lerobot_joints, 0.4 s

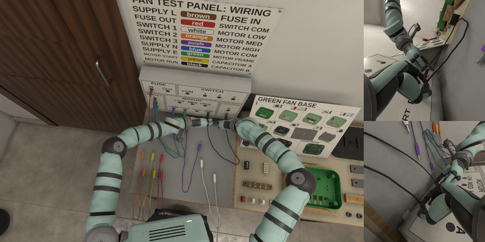R joints 108 56 -113 83 133 -27 -68, 650 -161 56, 50 -15 -85, 0 98 -18, 0, tips 14 33 91, 16 43 92, 5 36 62. L joints 99 32 -107 69 58 21 5, 649 -76 56, 49 -43 -76, -1 87 -50, 0, tips 15 -33 91, 16 -44 92, 6 -37 62. Torso joints 177. Base. Camera 223 -11 1146, 35 5 -93, 14 -99 0
{"right_j1.pos": 108.1, "right_j2.pos": 55.5, "right_j3.pos": -113.0, "right_j4.pos": 82.6, "right_j5.pos": 133.4, "right_j6.pos": -27.3, "right_j7.pos": -67.6, "right_grip.pos": 0, "right_thumb_x.pos": 14.4, "right_thumb_y.pos": 32.8, "right_thumb_z.pos": 91.1, "right_index_x.pos": 15.9, "right_index_y.pos": 42.9, "right_index_z.pos": 91.8, "right_middle_x.pos": 5.4, "right_middle_y.pos": 36.4, "right_middle_z.pos": 62.2, "left_j1.pos": 99.4, "left_j2.pos": 31.6, "left_j3.pos": -107.5, "left_j4.pos": 68.5, "left_j5.pos": 58.3, "left_j6.pos": 20.5, "left_j7.pos": 4.8, "left_grip.pos": 0, "left_thumb_x.pos": 14.8, "left_thumb_y.pos": -32.5, "left_thumb_z.pos": 91.3, "left_index_x.pos": 16.0, "left_index_y.pos": -44.4, "left_index_z.pos": 92.4, "left_middle_x.pos": 5.6, "left_middle_y.pos": -36.5, "left_middle_z.pos": 62.4, "t1.pos": 176.7, "forward.pos": 0.0, "left.pos": 0.0, "turn_left.pos": 0.0}

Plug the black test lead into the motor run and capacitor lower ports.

{"right_j1.pos": 105.7, "right_j2.pos": 54.0, "right_j3.pos": -110.3, "right_j4.pos": 78.3, "right_j5.pos": 135.2, "right_j6.pos": -29.8, "right_j7.pos": -69.6, "right_grip.pos": 0, "right_thumb_x.pos": 17.1, "right_thumb_y.pos": 48.2, "right_thumb_z.pos": 80.9, "right_index_x.pos": 19.5, "right_index_y.pos": 29.1, "right_index_z.pos": 81.5, "right_middle_x.pos": 5.4, "right_middle_y.pos": 36.4, "right_middle_z.pos": 59.7, "left_j1.pos": 100.5, "left_j2.pos": 28.9, "left_j3.pos": -111.1, "left_j4.pos": 63.4, "left_j5.pos": 55.8, "left_j6.pos": 24.4, "left_j7.pos": 8.8, "left_grip.pos": 0, "left_thumb_x.pos": 17.9, "left_thumb_y.pos": -52.8, "left_thumb_z.pos": 77.1, "left_index_x.pos": 20.2, "left_index_y.pos": -25.4, "left_index_z.pos": 77.3, "left_middle_x.pos": 5.5, "left_middle_y.pos": -36.5, "left_middle_z.pos": 59.9, "t1.pos": 176.7, "forward.pos": -0.3, "left.pos": 0.0, "turn_left.pos": 0.0}
